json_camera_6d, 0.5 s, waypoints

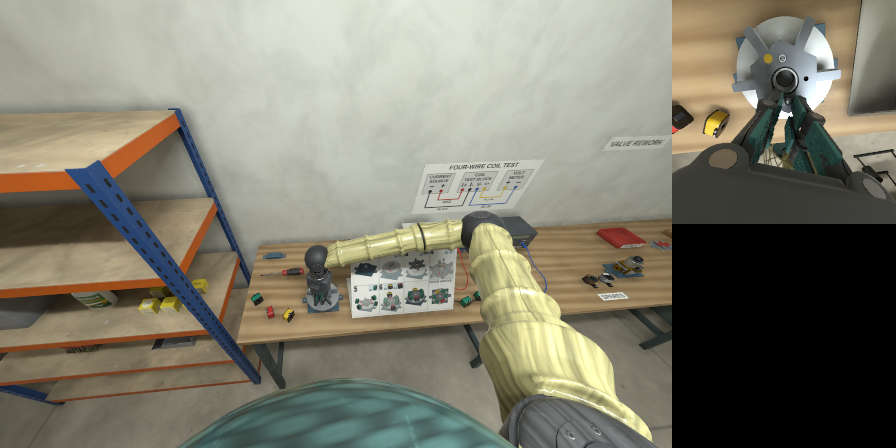R -59 284 880, 0 75 66, 94 22 -25, 15. Base. Camera 883, 0 -75 -66
{"arm": {"position": [-0.059, 0.284, 0.880], "rotation": [0.332, -0.627, 0.705, 0.943, 0.222, -0.247], "gripper": 0.015}, "base": [0.000, 0.000, 0.000]}

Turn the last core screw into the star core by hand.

{"arm": {"position": [-0.047, 0.282, 0.882], "rotation": [-0.642, -0.511, 0.572, 0.766, -0.426, 0.481], "gripper": 0.015}, "base": [0.000, 0.000, 0.000]}
